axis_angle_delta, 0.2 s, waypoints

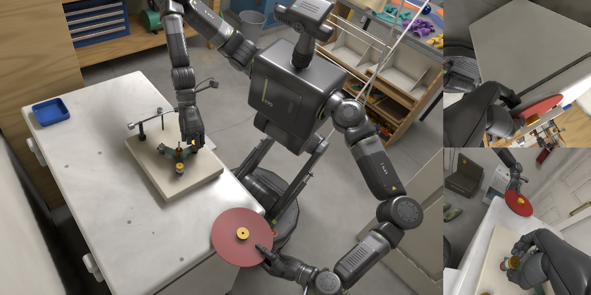R 383 -127 944, 0 0 -100, 45 89 0, 26, tips 15 26 125, 24 67 126, 7 67 125, -10 40 66, -21 39 59. L 491 254 856, 4 -97 24, -1 24 97, 10, tips 15 -35 124, 23 -60 125, 6 -60 125, -10 -43 56, -22 -41 51. Base. Camera 914 362 1756, -54 -38 -75, -67 74 10

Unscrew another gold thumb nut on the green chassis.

right position: 0.0 0.1 0.0; rotation: -0.01 0.01 1.00 5.0; gripper: 1.5; thumb: 0.0 0.6 0.0; index: 0.0 -0.6 0.0; middle: 0.0 -0.4 0.0; ring: 0.0 0.0 0.0; little: 0.0 0.0 0.0
left position: 0.0 0.0 0.2; rotation: -0.94 -0.34 0.04 0.6; gripper: 0.0; thumb: 0.5 -4.5 -2.8; index: -0.5 3.0 -1.7; middle: -0.2 2.6 -1.6; ring: 0.0 0.0 0.0; little: 0.1 0.1 0.1
base: 0.0 0.0 0.0
